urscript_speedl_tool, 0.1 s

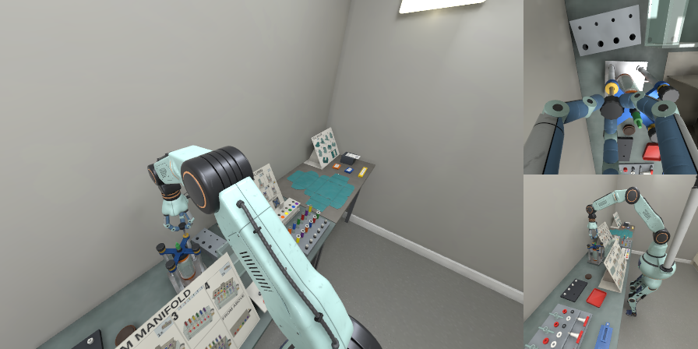R -322 548 491, 0 100 0, 29 0 -96, 23, tips 0 -18 146, 18 10 146, -17 10 146. Base. Camera 804, 0 53 85, 100 0 0

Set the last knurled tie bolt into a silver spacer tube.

speedl(in_tool([0.000, -0.001, 0.102, 0.00, 0.00, 0.00]), a=5)
rq_move(240)
set_thumb([0.000, 0.000, 0.000])
set_index([0.000, 0.000, 0.000])
set_middle([0.000, 0.000, 0.000])
set_base([0.000, 0.000, 0.00])
